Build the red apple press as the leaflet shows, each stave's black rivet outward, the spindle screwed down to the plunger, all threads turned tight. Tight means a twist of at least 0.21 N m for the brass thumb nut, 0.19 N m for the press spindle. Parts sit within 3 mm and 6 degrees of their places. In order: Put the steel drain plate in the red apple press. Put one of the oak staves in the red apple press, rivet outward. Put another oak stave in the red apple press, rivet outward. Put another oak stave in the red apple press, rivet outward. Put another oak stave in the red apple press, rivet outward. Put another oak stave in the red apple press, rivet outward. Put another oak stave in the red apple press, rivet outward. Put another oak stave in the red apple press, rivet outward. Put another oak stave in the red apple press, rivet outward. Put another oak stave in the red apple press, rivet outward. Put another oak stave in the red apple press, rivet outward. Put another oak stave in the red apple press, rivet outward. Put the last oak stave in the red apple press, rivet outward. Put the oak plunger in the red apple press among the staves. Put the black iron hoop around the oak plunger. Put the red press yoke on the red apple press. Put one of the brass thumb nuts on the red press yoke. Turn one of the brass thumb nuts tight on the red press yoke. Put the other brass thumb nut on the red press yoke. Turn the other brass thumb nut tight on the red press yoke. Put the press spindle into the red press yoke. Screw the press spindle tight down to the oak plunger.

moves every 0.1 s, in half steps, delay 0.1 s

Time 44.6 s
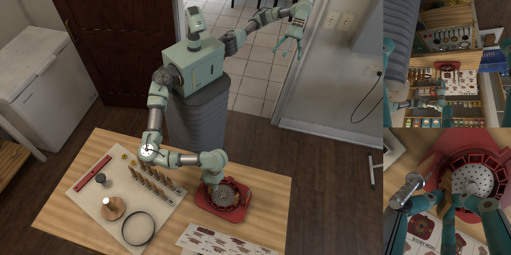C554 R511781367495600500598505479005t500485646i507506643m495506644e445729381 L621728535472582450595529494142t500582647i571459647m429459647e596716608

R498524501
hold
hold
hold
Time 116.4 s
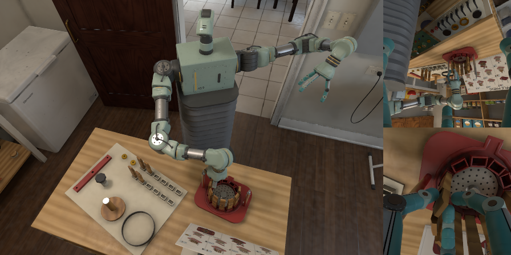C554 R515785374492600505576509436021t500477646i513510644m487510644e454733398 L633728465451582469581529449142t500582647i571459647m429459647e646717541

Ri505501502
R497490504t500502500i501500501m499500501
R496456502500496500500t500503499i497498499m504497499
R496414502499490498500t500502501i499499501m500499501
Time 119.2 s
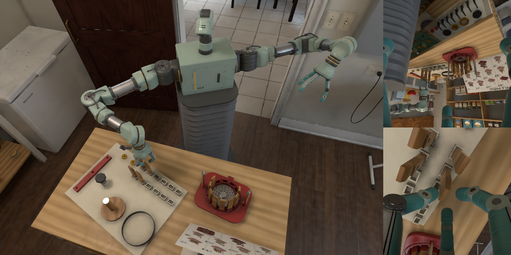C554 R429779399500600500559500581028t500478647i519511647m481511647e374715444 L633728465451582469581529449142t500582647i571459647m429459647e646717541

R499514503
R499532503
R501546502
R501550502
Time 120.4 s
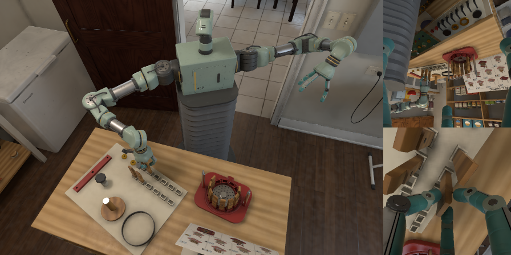C554 R429788399500600500558500581019t500483647i515509647m485509647e375718443 L633728465451582469581529449142t500582647i571459647m429459647e646717541

Rt500505500i495498500m505497500
Rt500503498i497498498m503498498
Rt500508495i490494494m510494494
Rt500514492i485489489m516490489
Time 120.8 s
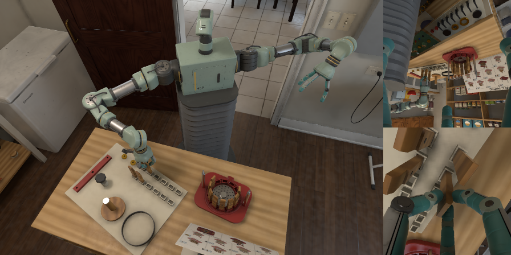C554 R429788399500600500558500581013t500485647i512508647m488508647e375718443 L633728465451582469581529449142t500582647i571459647m429459647e646717541

Rt500516492i484489489m517488488
Rt500511495i496494497m510490493
R499498503i501494499m509489493
Ri502494500
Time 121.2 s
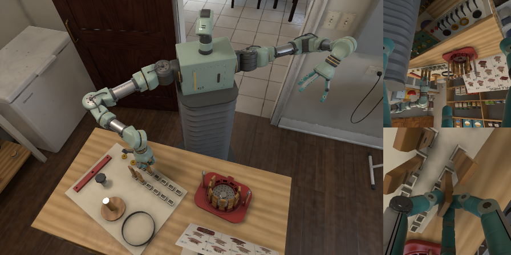C554 R429788399500600500558500581007t500486646i505506643m490508646e375718443 L633728465451582469581529449142t500582647i571459647m429459647e646717541

Rt500512494m509488493
Ri501493499m506490495
hold
Rt500514493i500493498m505490495
hold
Rt500515492i500492498m505489494
R499478503m506488494
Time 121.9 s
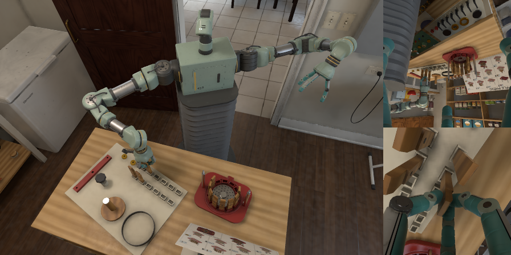C554 R429788399500600500558500581006t500485647i506506643m492507645e375718443 L633728465451582469581529449142t500582647i571459647m429459647e646717541

R499442503i501491498
R513402500500504500500m506488494
R540376500500512500500m506487494
R580378498500518500500i500490498m506487493
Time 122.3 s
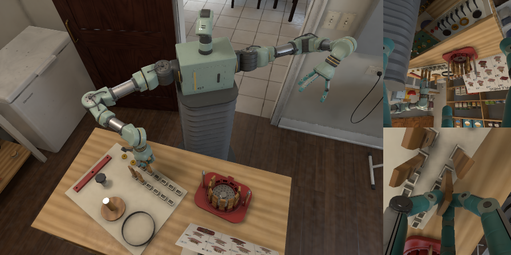C554 R429782399500600500559500581006t500485647i506505643m493506644e374716443 L633728465451582469581529449142t500582647i571459647m429459647e646717541

R618400499501522502500t499517490i499490497m507486492
R648430495501524502500
R665458493501524502500i500490497
R673476489498524501500i500490498m506486493
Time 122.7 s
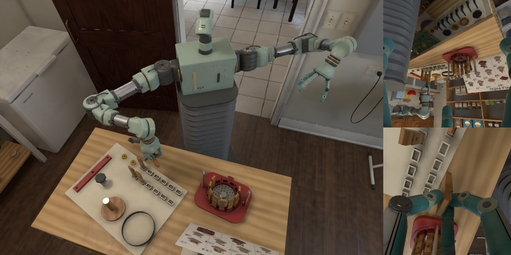C554 R444765398500600500567500574006t500485646i506505643m493505644e382712431 L633728465451582469581529449142t500582647i571459647m429459647e646717541

R675488488498524501500
R677494487500524500500
R676498485500524500500
R674502482500524500500t499519490i501490498
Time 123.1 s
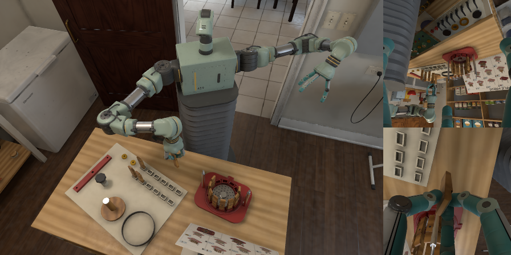C554 R471763396498600500576501565005t500484646i506504644m492505644e404713411 L633728465451582469581529449142t500582647i571459647m429459647e646717541

R674506477498524501500
R673510474498524501500
R671512470497524499500
R668514460497524499500
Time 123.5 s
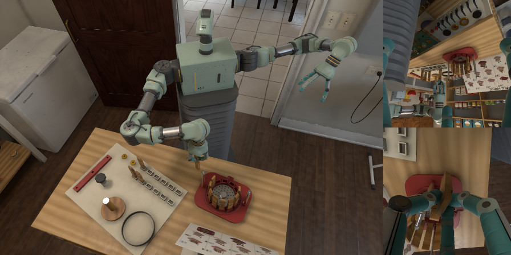C554 R499763392497600500584502555005t500484646i506504644m493505644e431715398 L633728465451582469581529449142t500582647i571459647m429459647e646717541

R665518450497524499500
R657522434497524499500
R646528417497524499500
R626538412497522499500
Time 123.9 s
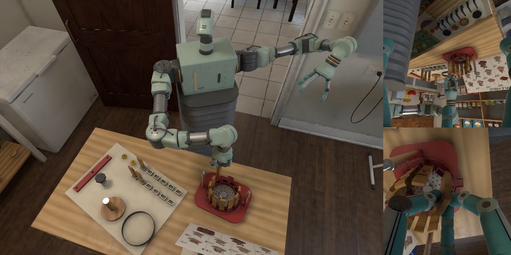C554 R525766385497600500590503543005t500484646i506504644m493505644e457716395 L633728465451582469581529449142t500582647i571459647m429459647e646717541

R598550419497520499500
R566550440497514499500
R534536465
hold
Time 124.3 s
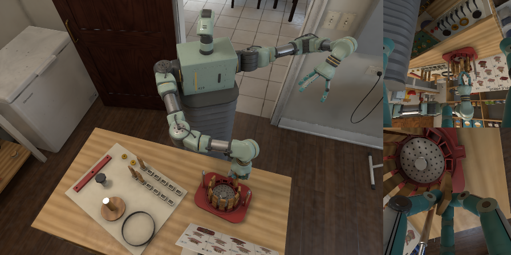C554 R543773373496600500594503533005t500484646i506504644m493505644e479718399 L633728465451582469581529449142t500582647i571459647m429459647e646717541

hold
hold
hold
hold
